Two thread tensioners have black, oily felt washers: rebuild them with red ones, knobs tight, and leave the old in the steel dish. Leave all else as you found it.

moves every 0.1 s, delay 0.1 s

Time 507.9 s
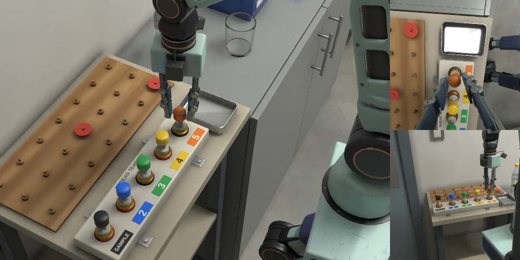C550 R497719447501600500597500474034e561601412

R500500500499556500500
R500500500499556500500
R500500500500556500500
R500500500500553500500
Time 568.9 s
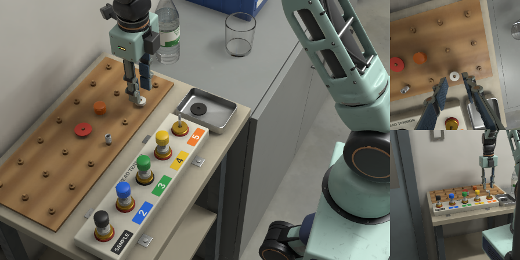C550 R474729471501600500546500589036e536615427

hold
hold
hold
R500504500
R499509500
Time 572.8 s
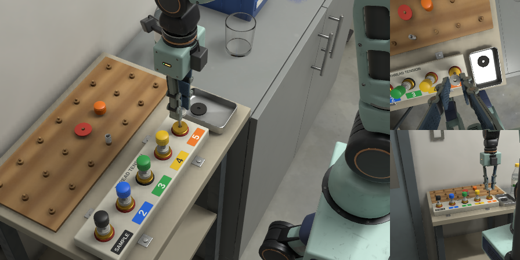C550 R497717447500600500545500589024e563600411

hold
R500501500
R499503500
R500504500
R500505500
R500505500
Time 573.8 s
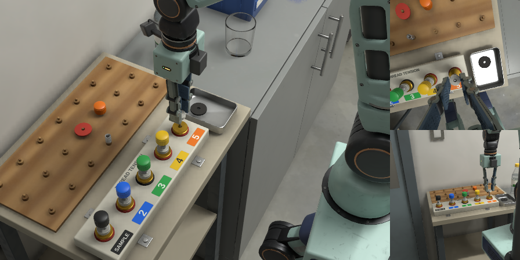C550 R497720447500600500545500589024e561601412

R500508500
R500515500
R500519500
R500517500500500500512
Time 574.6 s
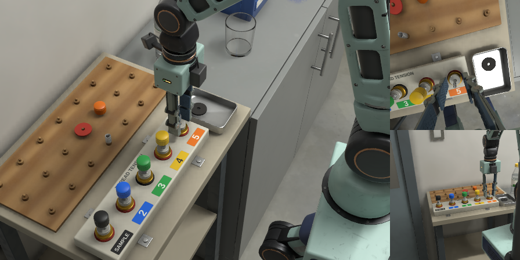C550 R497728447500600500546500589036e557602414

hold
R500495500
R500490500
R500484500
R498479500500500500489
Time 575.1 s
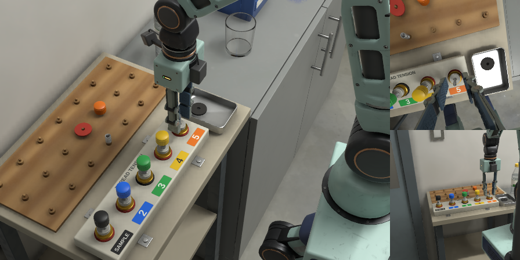C550 R497725447500600500545500589036e558602413

R488472498
R475470496
R461481495
R452495494
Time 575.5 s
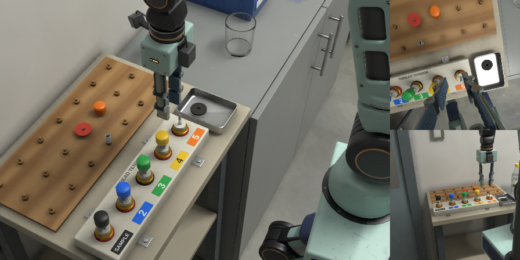C550 R490713446500600500546500589034e560601412

R447504494
R448509494
R454520494
R462529495e463521502
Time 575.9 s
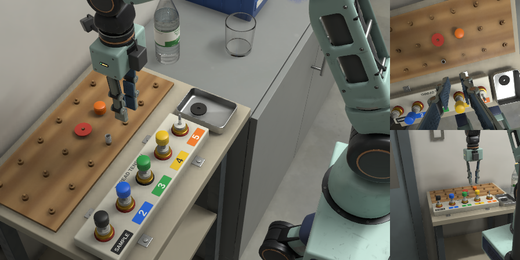C550 R468715443501600500545500589025e544607415

R475531497
R489527499
R498517500
R500509500
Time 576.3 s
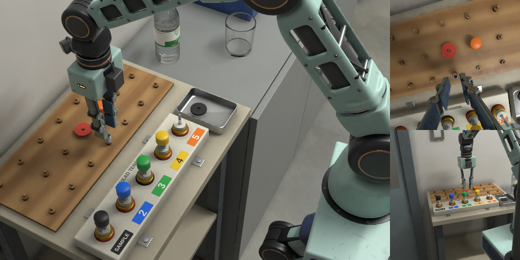C550 R459727442501600500545500589025e532615416

hold
hold
hold
R501506501
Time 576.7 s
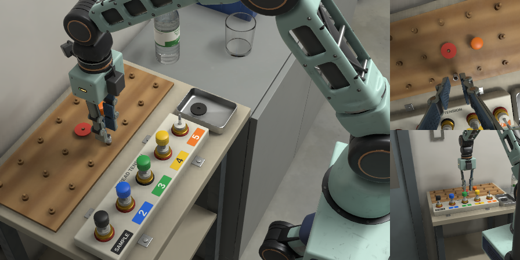C550 R459728442500600500545500589025e531615416

R501511502
R501514502
R500513500
R500508500
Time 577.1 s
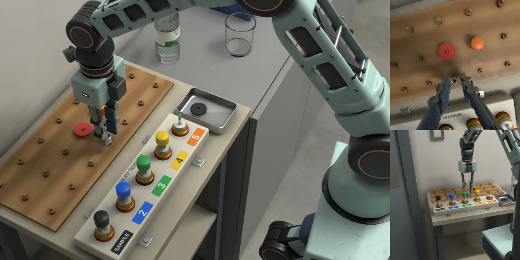C550 R459733442500600500546500589025e530617416

hold
hold
R500500500500500500484
hold
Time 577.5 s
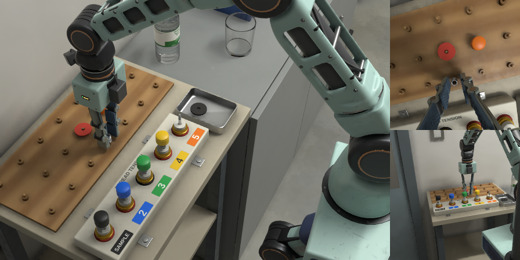C550 R459734442500600500546500589025e529617417

hold
hold
hold
hold
R500500500500500500496
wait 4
R500491500
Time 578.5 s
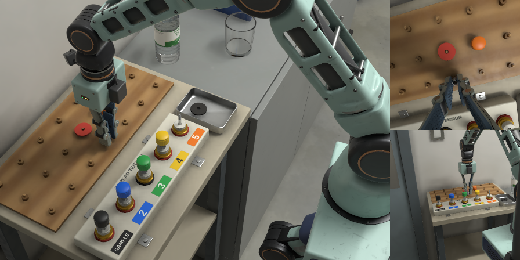C550 R459734442500600500546500589012e529617417

R501480500
R503465500
R507455500
R520457502
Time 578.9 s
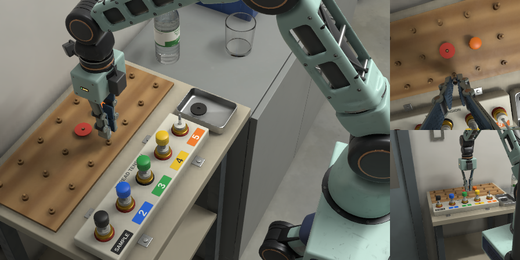C550 R460726442500600500546500589012e533614416

R534468504
R547482506
R553495506500501499500
R555501507
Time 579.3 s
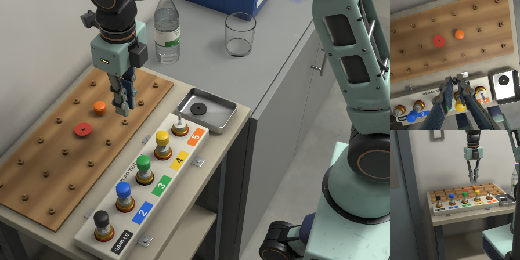C550 R473712444499600500546500589012e548606413

R552503506500500499500
R540509505
R524514503
R511512501
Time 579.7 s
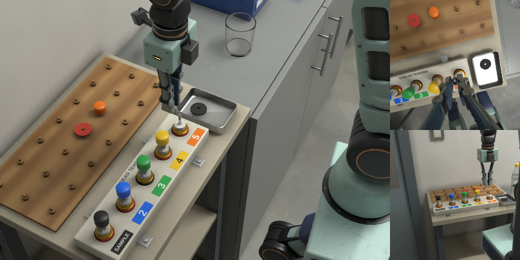C550 R494713447499600500546500589012e562600411

R503506500
R500503500
hold
hold
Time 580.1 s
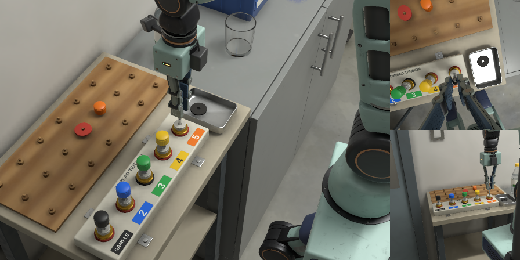C550 R497717447500600500546500589012e562600411

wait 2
R500501500
R500503500
R500505500
R500505500
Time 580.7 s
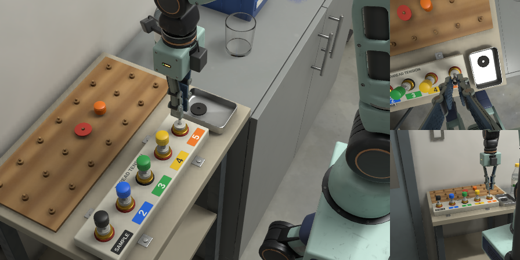C550 R497718447500600500546500589012e562600411

R500504500
hold
hold
hold
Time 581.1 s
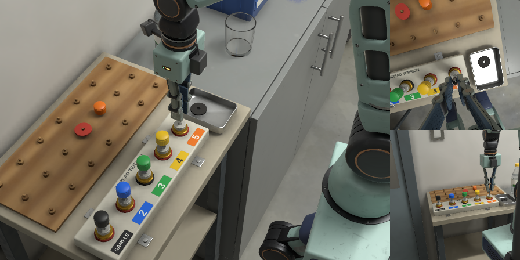C550 R497719447500600500546500589012e561601411

R500506500
R500512500
R500514500
R500512500500500500513
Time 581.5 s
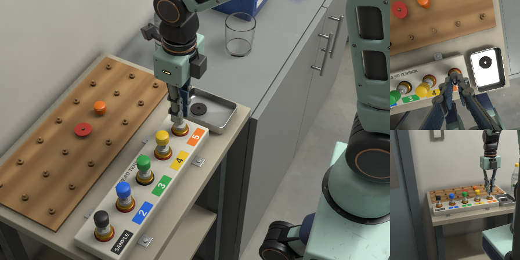C550 R497723447500600500546500589012e560601412

R500508499
hold
hold
hold
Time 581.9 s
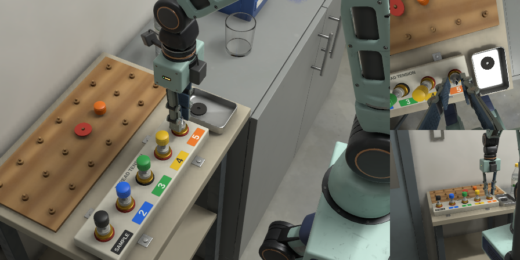C550 R497725447500600500546500589025e558602413

hold
R500490500
R498479501500500500513
R489470505
R478471509
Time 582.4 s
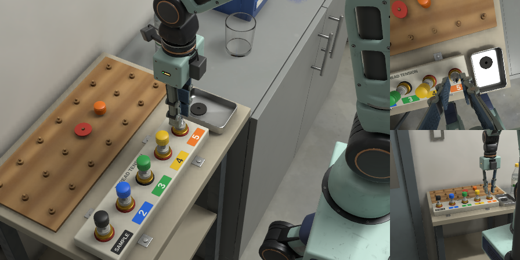C550 R497721447500600500546500589026e560601412

R465481514
R456493517
R451500519
R451502519
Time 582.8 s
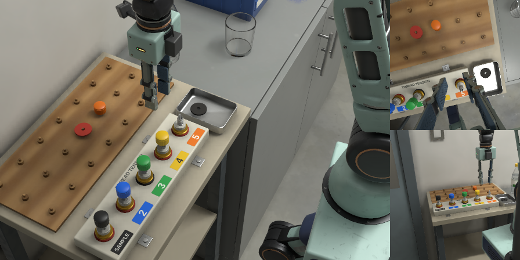C550 R483712453500600500546500589038e552604415

R452504519
R453509519501500501500
R458520517
R466530514
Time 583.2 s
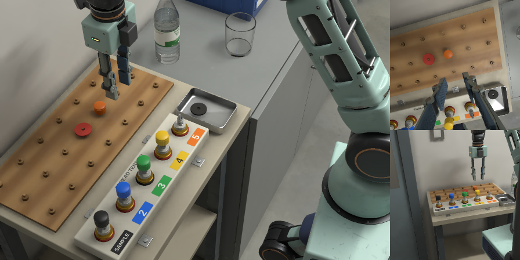C550 R462714460501600500546500589038e535614421

R480531508
R491525504
R498515501
R499508501
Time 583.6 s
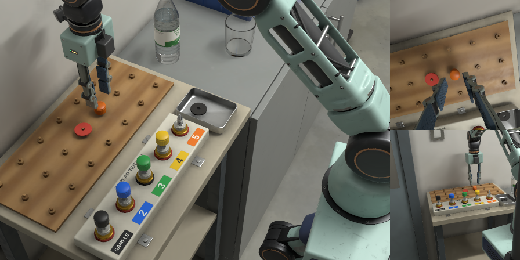C550 R452726464501600500546500589038e524624426

R500503500
hold
hold
hold
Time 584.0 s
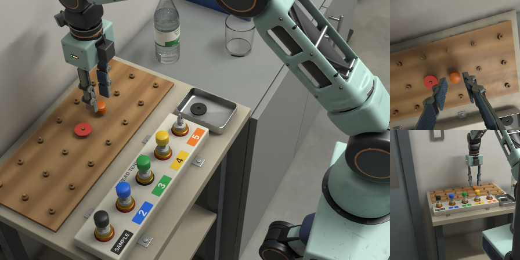C550 R452728464500600500546500589038e524624426

R500506500
R501512500
R501514501
R500512501
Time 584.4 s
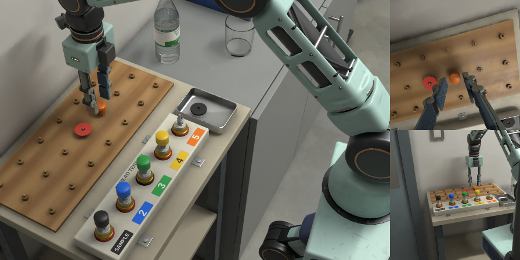C550 R452731464500600500546500589038e523625426

R500507500
hold
hold
R500500500500500500480
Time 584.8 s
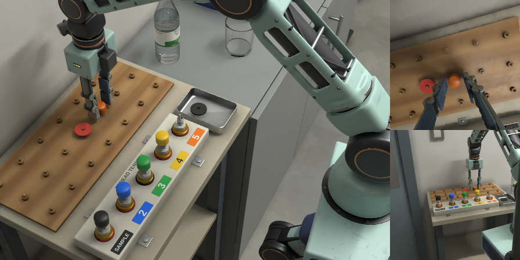C550 R452734464500600500546500589038e522626427

hold
hold
hold
hold
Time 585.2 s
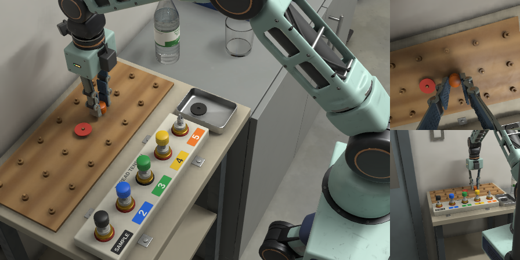C550 R452734464500600500546500589025e522626427

hold
hold
hold
R500491500
R500480500
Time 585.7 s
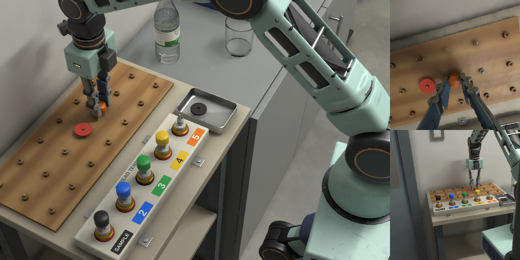C550 R452734464500600500546500589024e522626427

R502466499500498500500
R506457498500495500500
R518458493500494500500
R530466488499495499500
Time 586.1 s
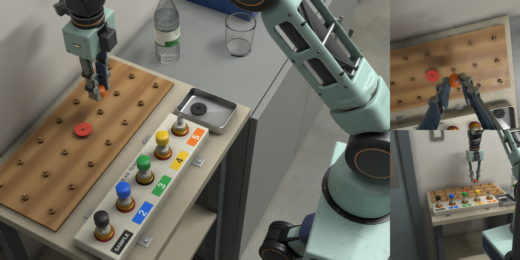C550 R454718464499600501542500591024e527621425

R541481484499495499500
R547494481500495499500
R550500480500495499500
R551500479500494499500
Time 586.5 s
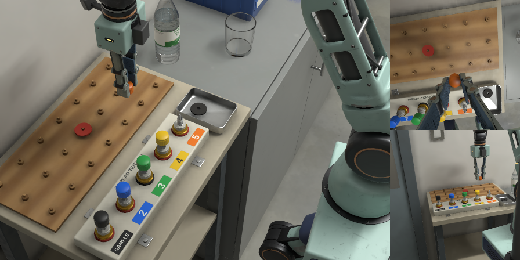C550 R472712457500600501535500594024e542609419

R551501480499494499500
R548503481499495499500
R536509486499495499500
R522513491500495499500
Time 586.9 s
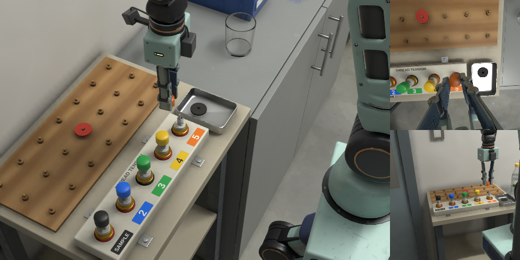C550 R494713449499600500527500596024e560601412

R509511496500497499500
R503506499
R500503501
hold
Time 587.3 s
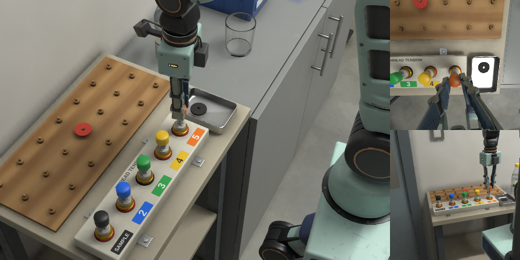C550 R498717447500600500523500597024e563600411

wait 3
R500501500
R500502500
R500504500
R500505500
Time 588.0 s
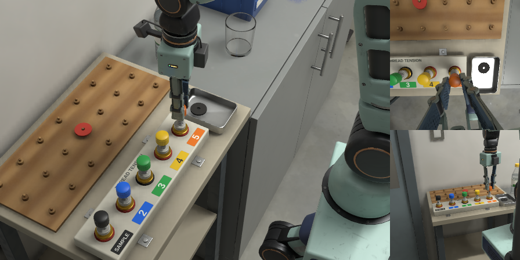C550 R498717447500600500523500597024e563600412

R500506500
R500504500
R500502500
R500500500
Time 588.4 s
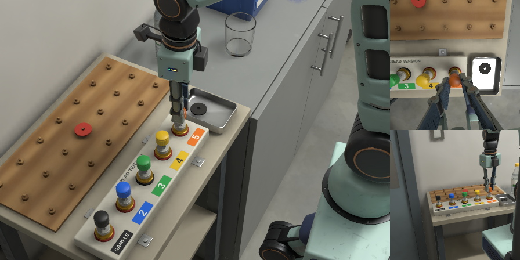C550 R497719447500600500523500597024e562600412

hold
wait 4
R500500500500523500500
R500500500500546500500
R500500500500555500500
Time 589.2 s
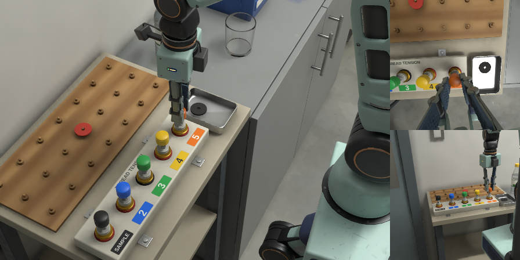C550 R497719447500600500536500593024e562600412

R500500500499556501500
R500500500500556501500
R500500500500556501500
R500500501499556501500
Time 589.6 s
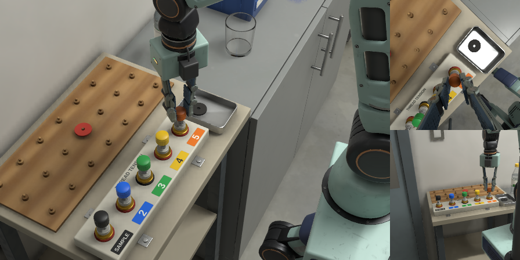C550 R497719447500600500593499537024e561601411

R500500501500556501500
R500500501500556501500
R500501501500556501500
R500501501500556501500
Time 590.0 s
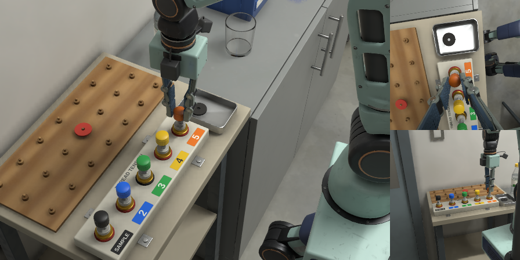C550 R497719447500600500590499456024e560601410

R501501501500556501500
R501501501500556501500
R501501501500553500500
R501501500500536500500
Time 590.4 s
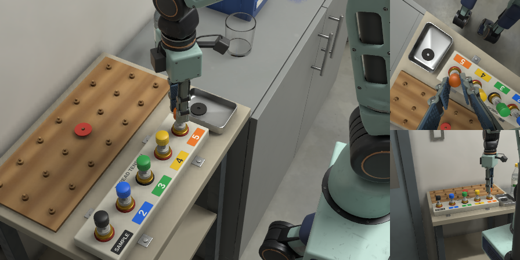C550 R497719447500600500526500404024e559601408

R501501500500518500510
hold
R501500500500501500500
hold
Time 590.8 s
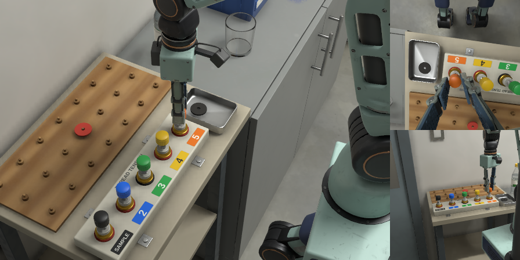C550 R497719447500600500492500400033e559601408

R500500500500496500500
R499500500500477500500
R499500500501456500500
R500500500501446500500
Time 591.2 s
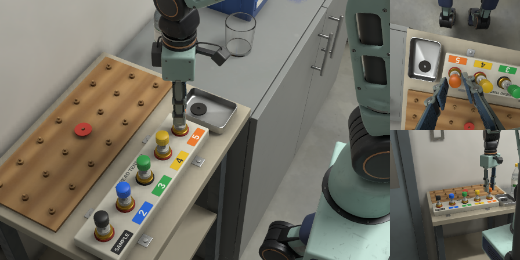C550 R497719447500600500505500400034e559601408

R500500500500444500500
R500500500500444499500
R500500500500444499500
R500500500500444500500
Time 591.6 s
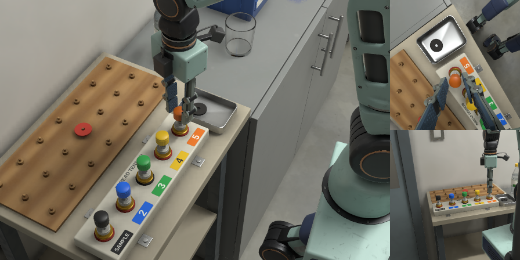C550 R497719447500600500577500436034e560601409

R500500500500444500500
R500500500500444500500
R500500500500445500500
R500500500500444500500
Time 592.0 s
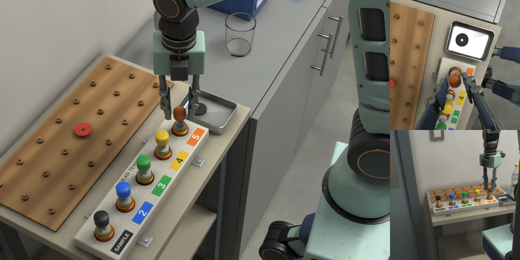C550 R497719447500600500599500514034e561601411

R500500500501444500500
R500500500501443499500
R500500500500444499500
R500500500500445499500
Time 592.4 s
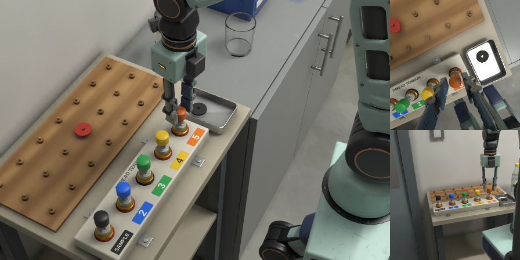C550 R497719447500600500555500584034e561601412

R500500500500444500500
R500500500500444500500
R500500500500444500500
R500500500500444500500
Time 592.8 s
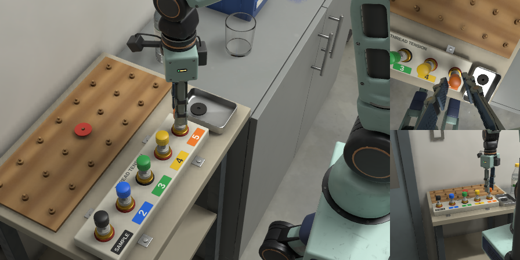C550 R497719447500600500475500597034e562601413

R500500500501445500500
R500500500501444500500
R500500500500444499500
R500500500500445499500
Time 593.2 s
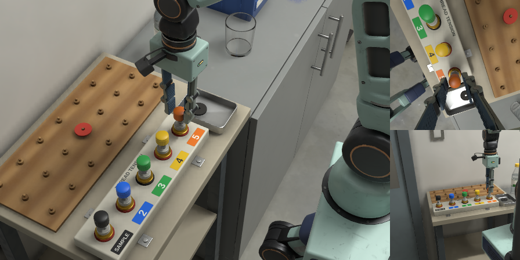C550 R497719447500600500411500546034e563601414

R500500500500445500500
R500500500500445500500
R500500500500448500500
R500500500500464500500
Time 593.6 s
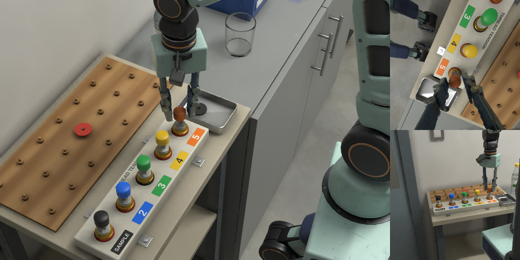C550 R497719447500600500406500465034e563601415

R500500500501483500500
R500500500501494500500
hold
hold
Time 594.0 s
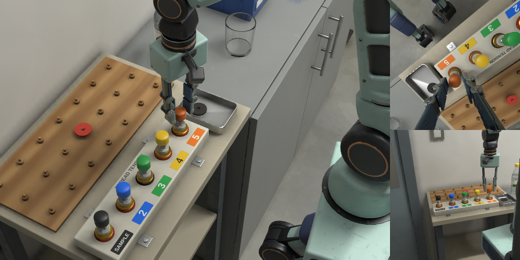C550 R497719447500600501424500435034e563601416

R500500500499501500484
hold
R500500500500500500500
hold
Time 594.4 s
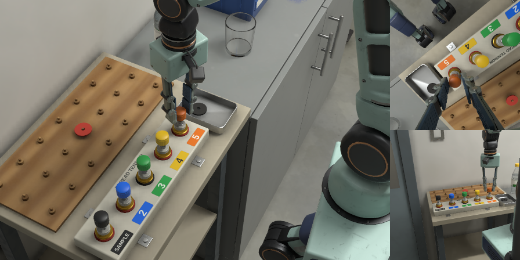C550 R497719447500600500423500436026e563601416

R500500500
hold
R500500500500504500500
R500500500500522500500
